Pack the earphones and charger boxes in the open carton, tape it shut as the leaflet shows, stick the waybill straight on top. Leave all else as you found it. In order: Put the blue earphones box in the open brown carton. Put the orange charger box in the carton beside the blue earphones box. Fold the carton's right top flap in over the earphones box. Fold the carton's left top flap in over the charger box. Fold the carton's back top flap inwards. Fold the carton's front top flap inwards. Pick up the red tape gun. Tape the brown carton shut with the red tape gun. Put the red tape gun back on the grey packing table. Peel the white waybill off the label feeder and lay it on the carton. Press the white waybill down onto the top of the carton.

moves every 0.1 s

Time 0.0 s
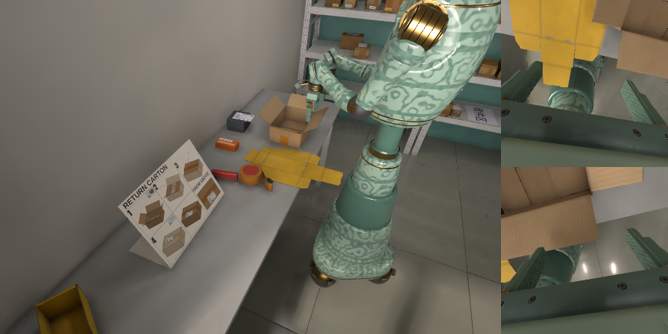C539 R606689634500600500544500590110e660635586 L576678561500600500544500590110e603631496

hold
hold
R500500503502499500500
R500499508504497499500
R500499512507495499500
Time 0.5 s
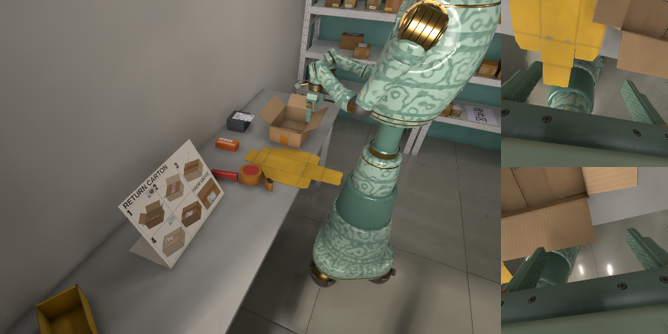C539 R606689637501600504542496591110e660635586 L576678561500600500544500590110e603631496

R499498517510493499500
R499497522512491498500
R498495528515489497500e498499501
R497493532518487497500e497499500
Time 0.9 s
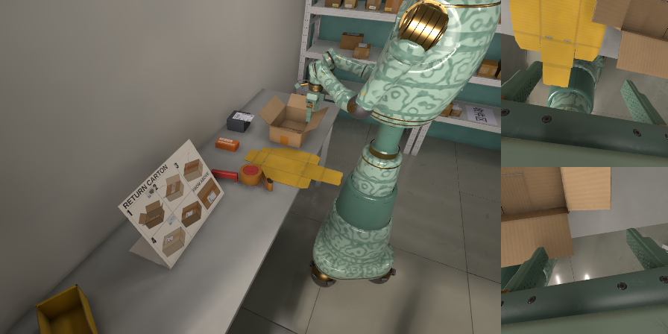C539 R605688647502597523528477593110e659635587 L576678561500600500544500590110e603631496

R494489536521484496500e498500500
R491484538523482495500e498500502
R488478540525480494500e498500503
R484472541527478493500e499499503
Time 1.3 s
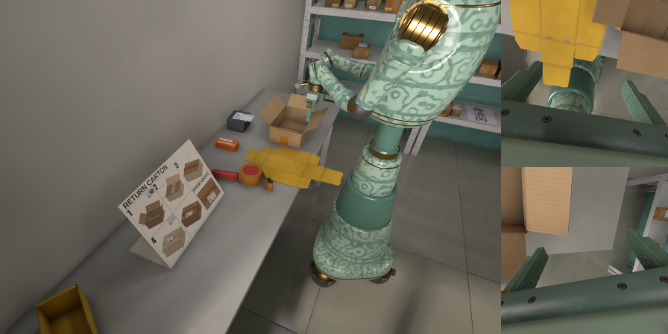C539 R601680663499584554500446584110e658635588 L576678561500600500544500590110e603631496

R479467540529476492500e498499504
R473461537531474491500e498499504
R467454532533473489500e498499504
R461450525535471488500e497499504
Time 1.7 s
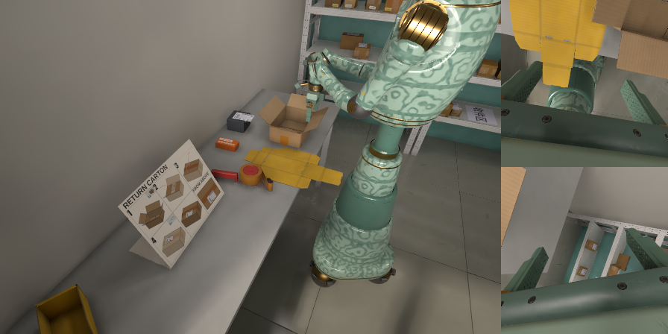C539 R589663678483554582464419546110e657634590 L576678561500600500544500590110e603631496

R455447516536470486500e497499504
R450445505538469485500e497499505
R447445493539468484500e498499506
R445449481540467482500e498499506
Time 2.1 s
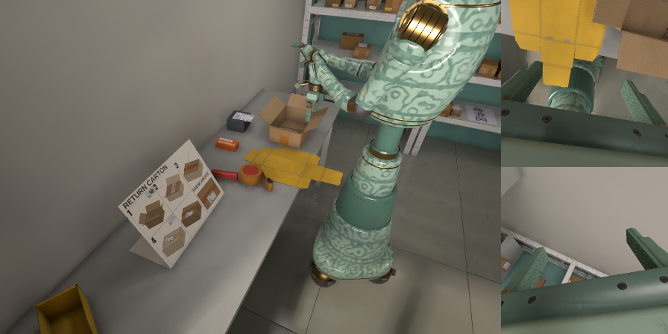C539 R567641679451514586439424477110e656633592 L576678561500600500544500590110e603631496

R443454469541467481500e497498506
R444459458542467481500e496498507
R448463451545467481500e495497508
R453466447548469480500e493496509
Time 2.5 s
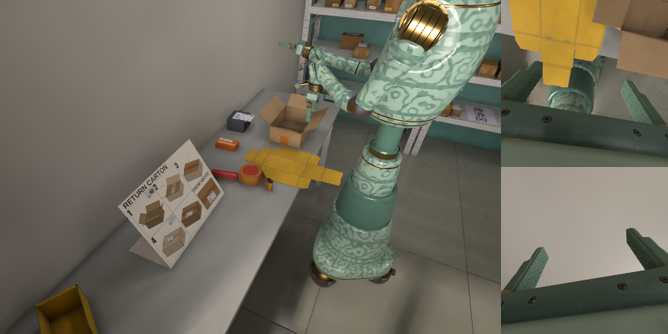C539 R544625661416489553450477417110e653632595 L576678561500600500544500590110e603631496

R459470446549471480500e490495511
R466472446552472482500e489494513
R473482448553473482500e488493513
R481493452553474483500e488492513
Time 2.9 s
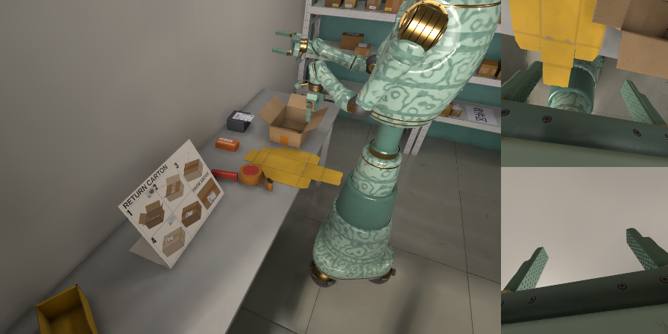C539 R531616639401491508489552416110e649630599 L576678561500600500544500590110e603631496

R488505458553475483500e488491513
R495513467551476483500e488491513
R502519476549477482500e488491512
R508524486547478482500e489491512
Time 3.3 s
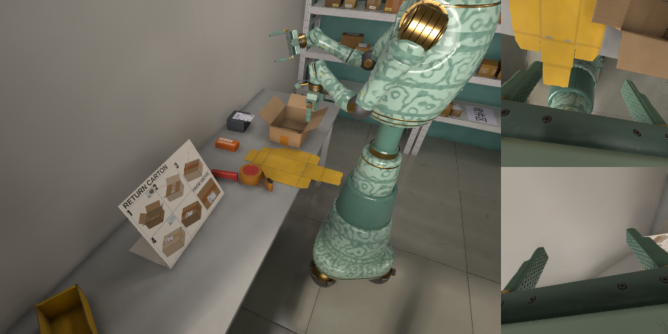C539 R529622627405523478528593475110e644627604 L576678561500600500544500590110e603631496

R512526496545479482500e489491511
R516525504542480482500e489491511
R520523511539481481500e490491510
R523520517536482481500e491491509
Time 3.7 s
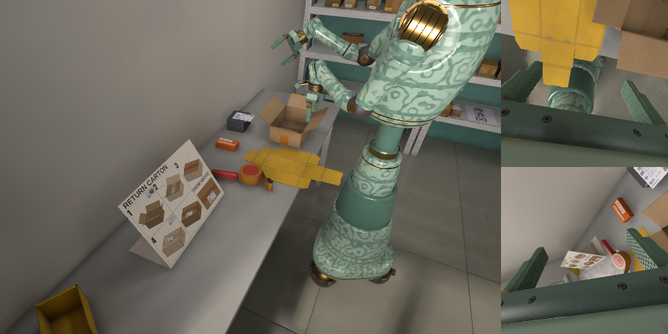C539 R535632629420556477548582533110e640623608 L576678561500600500544500590110e603631496

R525516522532484481500e491491508
R525512525529486482500e492492507
R525508526525487483500e493492507
R525504526523488483500e493493506
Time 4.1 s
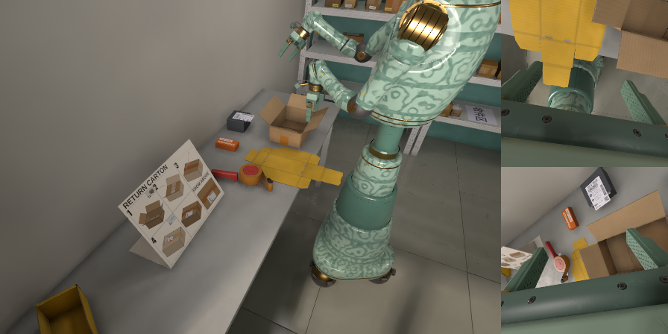C539 R547637640445583493552541575110e637620611 L576678561500600500544500590110e603631496

R524502525520490484500e494494505
R522499522517492486500e495495504
R519497519514493487500e495495504
R516497516511495489500e496495503
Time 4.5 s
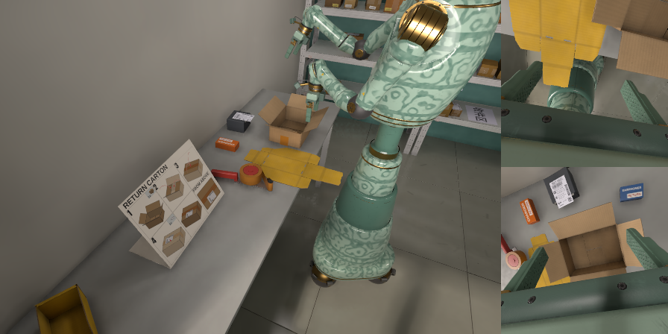C539 R556637649462592508547511588110e635618613 L576678561500600500544500590110e603631496

R513497513509496491500e497496502
R510497510507497494500e498497501
R507498506504498496500e498499501
hold
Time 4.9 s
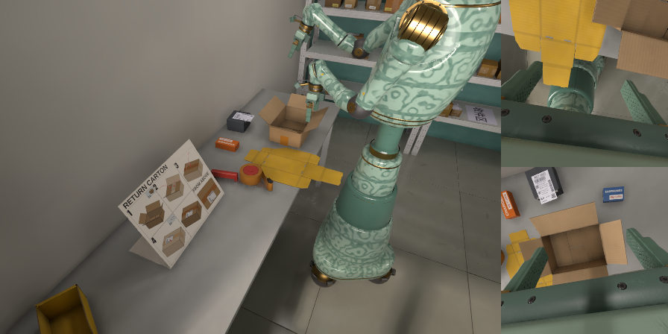C539 R560636653469594515544500590110e634616614 L576678561500600500544500590110e603631496

hold
R500499500
hold
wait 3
L500499500e483497493
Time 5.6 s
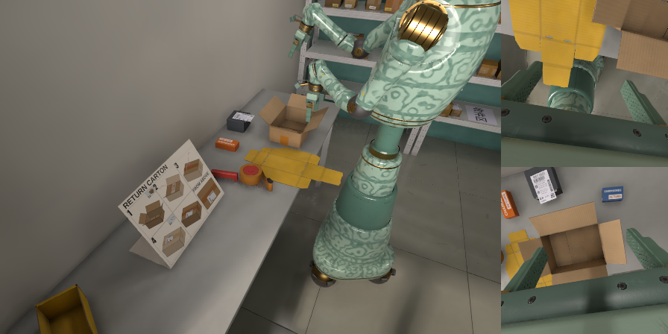C539 R560636653469594515544500590110e633616614 L576678561500600500544500590110e603631496

L500498501e466492488
Le458488487
Le459484489
Le460481492
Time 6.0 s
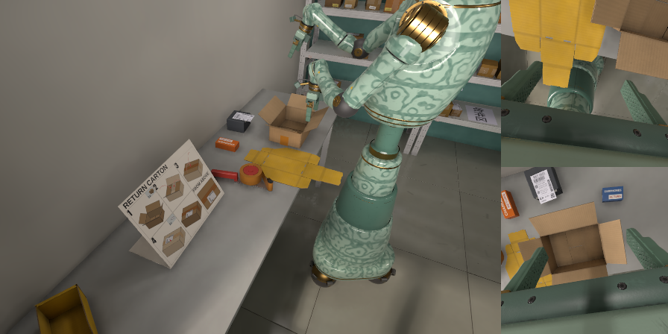C539 R560636653469594515544500590110e633617614 L576678562500600499544501590110e588626491

L500499500e461477495
L500499500500500500500e463475498
L500499500e464472501
Le467470504
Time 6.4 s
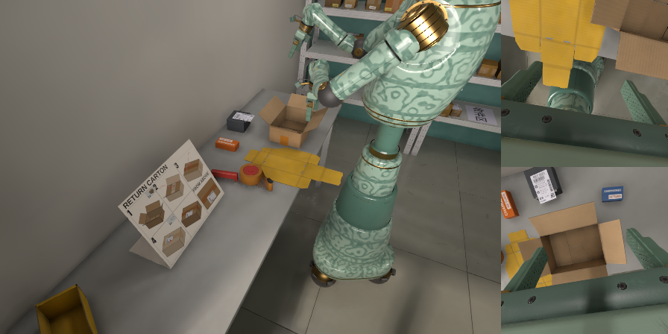C539 R560636653469594515544500590110e634616614 L576678561499600499544501590110e573616491

L501499500e471469506
R501496501501496500500 L500490500e474468506
R503489503504486500500 L500468500e476469503
R505482506507477500500 L501448500e478469500
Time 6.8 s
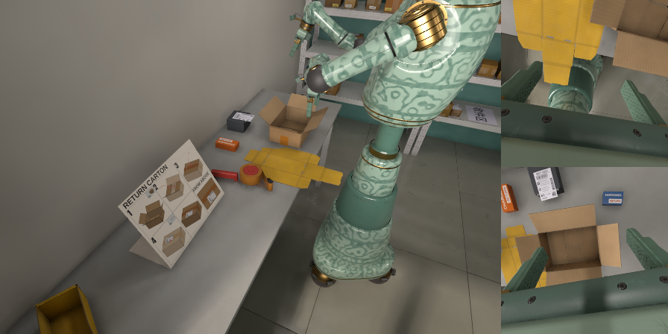C539 R560633654467593514532497595110e634616615 L576670561500600500544501590110e562603493

R506479507508474499500 L501440499
R505478507508473498500 L501439499500501500500
R506478507508474497500 L501440499e480457504
R507477508508474495500 L501439500e482454505
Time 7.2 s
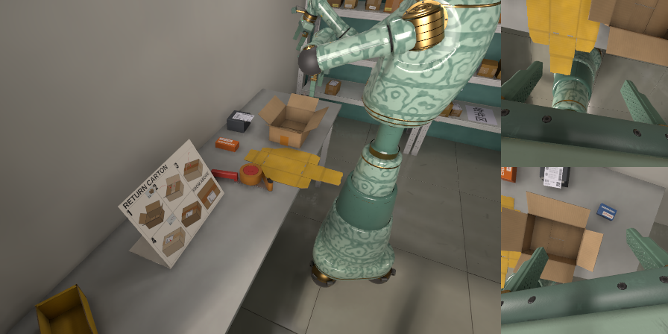C539 R563624657465593512493485599110e635613621 L576645561499600500544500590110e553588493

R508476508508475493500 L501439500
R509474509507476491500 L501440500
R510471510507477488500e496471526 L501440499
R512466512506477485500e505456543 L502439499
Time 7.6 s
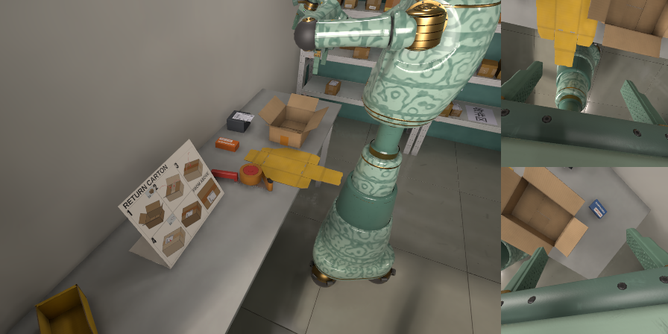C539 R566612661475596511456478587110e633604629 L576620561500600500544500590110e548568495

R515461515503479483500e512437554 L501439500
R518455517499483482500e514422551 L502438500
R521451518493489483500e510413538 L502439500
R519456515490495487500e506425521 L502449499
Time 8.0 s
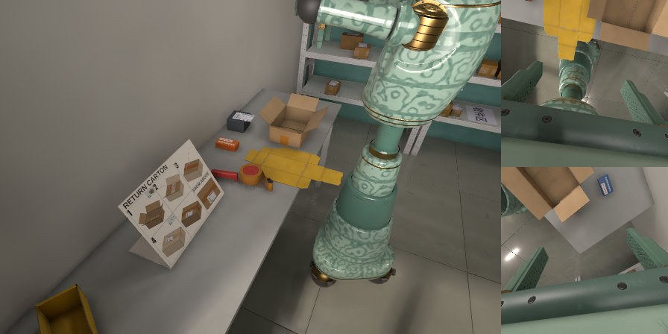C539 R573593669497600505434495575110e637574649 L576594562500600500543500590110e548548496

R511473508493499494500 L501472499
L500491499
hold
hold
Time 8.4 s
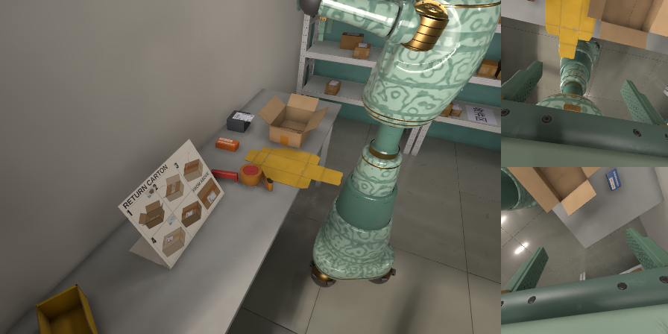C539 R575589670500600500434500575110e638563651 L576590561500600500544500590110e549543496

hold
hold
R501499498 L501500499
hold
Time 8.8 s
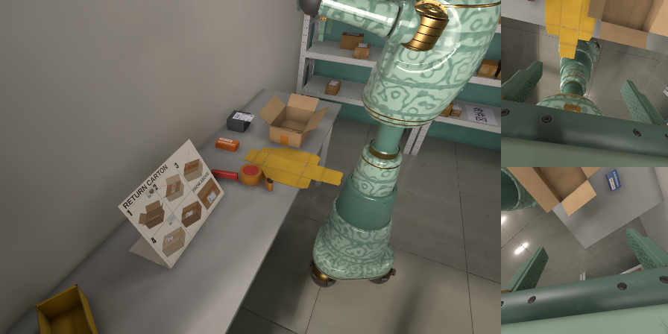C539 R575588669500600500434500575110e638563651 L576590561500600500544501590110e549543496

hold
hold
B499497502
B498491506
B497483512
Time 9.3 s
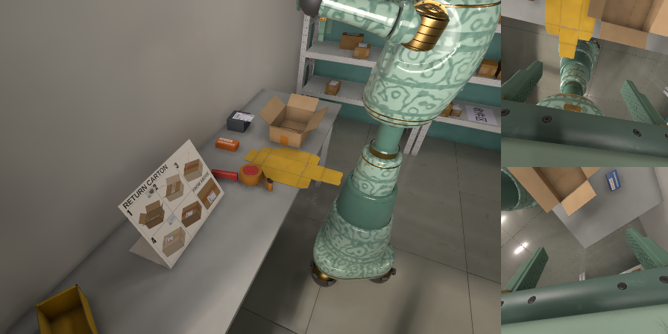C539 R574588669500600500433500574110e638563652 L576590561500600500543500590110e550543496

B496475517
B495468521
B495463525
B494460528
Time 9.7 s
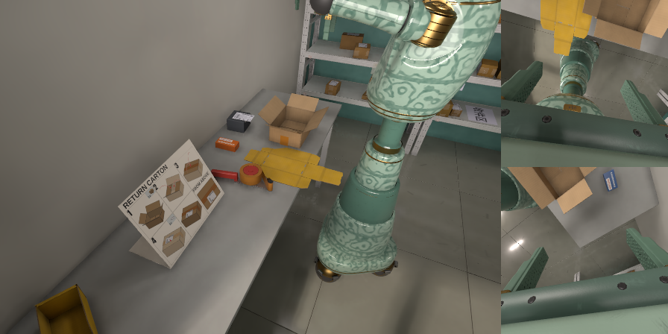C539 R573588676500600500429500570110e638563661 L582590568500600500537500593110e559543500

B493458529
B493457530
B494458529
B494460527
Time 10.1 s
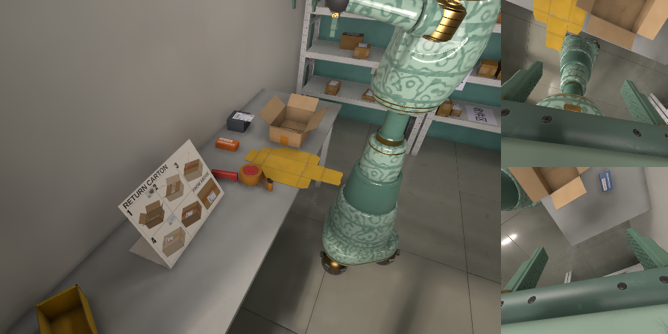C539 R571588683500600500423500564110e636563674 L589590576500600500529500596110e572543507

B494464524
B495470521
B496476517
B498483511
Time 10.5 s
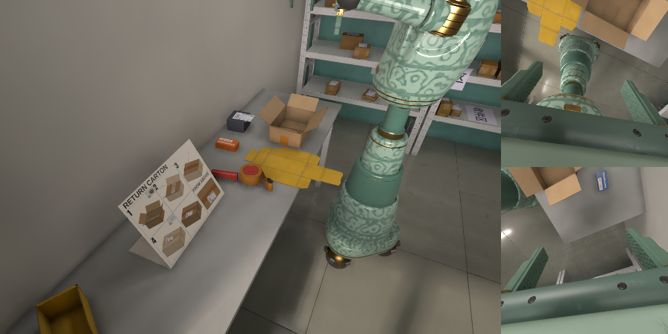C539 R569589689500600500419500559110e634563684 L593590584500600499523501597110e581543513

B499491506
hold
hold
hold
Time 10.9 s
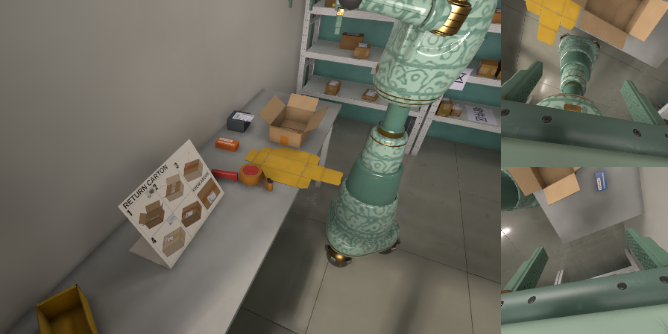C539 R568589690500600500419500558110e634563686 L593590585500600499522501598110e582543514

R501499499
hold
hold
hold
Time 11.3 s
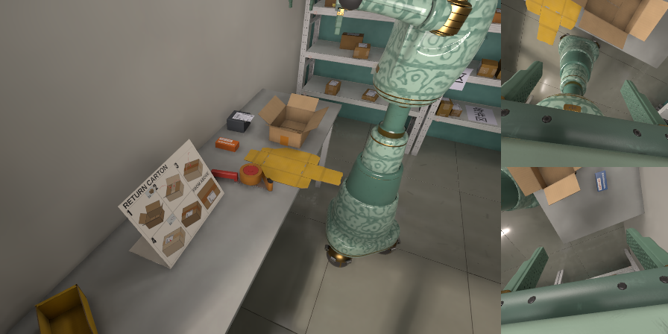C539 R568588690500600500419500558110e634563686 L593590585500600499522501598110e582543514

hold
hold
hold
hold
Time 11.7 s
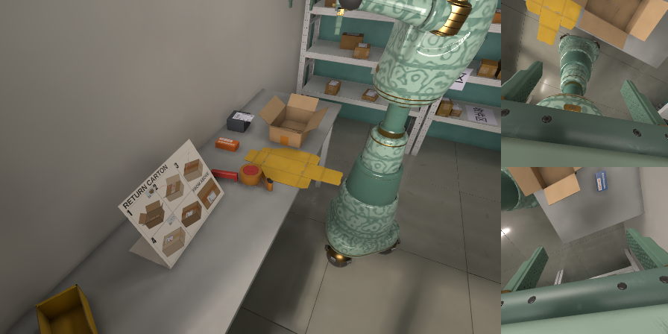C539 R568588689500600500419500558110e634563686 L593590584500600500522500598110e582543514

R501502500 L501502500
R500505500e502501502 L500505500e502496499
R500508500e503502503 L500508499e503494498
R501511500e503505504 L500511499e503498498
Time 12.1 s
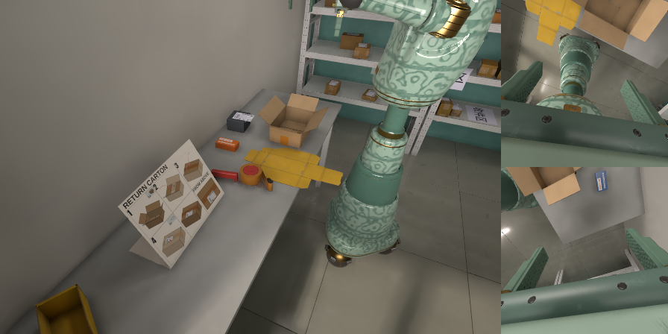C539 R568591689500600500419500558110e634564686 L593593584500600499522501598110e583542514

R501514500e503509503 L501514500e502503499
R501518500e502512503 L501517500e502507500
R500520500e502515503 L500520500e502510500
R500524500e502519503 L500524500e501514500
